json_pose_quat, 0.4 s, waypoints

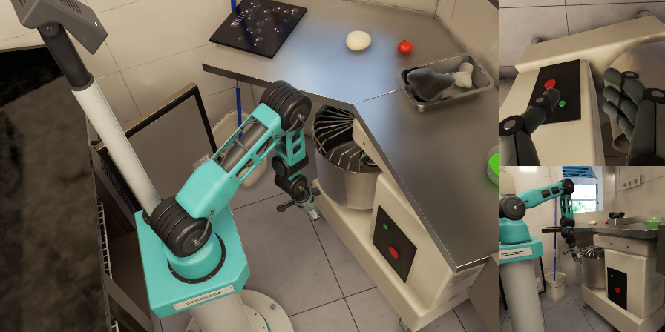R 406 136 691, 29 1 -96, -3 100 0, 43, tips 0 -30 122, 19 28 123, 0 28 123, -19 28 123. Camera 154 -626 2077, 6 59 -80, 95 -28 -14
{"arm": {"position": [0.406, 0.136, 0.691], "rotation": [0.149, -0.016, 0.989, 0.002], "gripper": 0.043, "thumb": [0.000, -0.030, 0.122], "index": [0.019, 0.028, 0.123], "middle": [0.000, 0.028, 0.123], "ring": [-0.019, 0.028, 0.123]}}

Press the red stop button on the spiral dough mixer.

{"arm": {"position": [0.455, 0.084, 0.622], "rotation": [0.191, -0.024, 0.981, 0.005], "gripper": 0.046, "thumb": [0.000, -0.031, 0.121], "index": [0.019, 0.030, 0.123], "middle": [0.000, 0.030, 0.123], "ring": [-0.019, 0.030, 0.123]}}
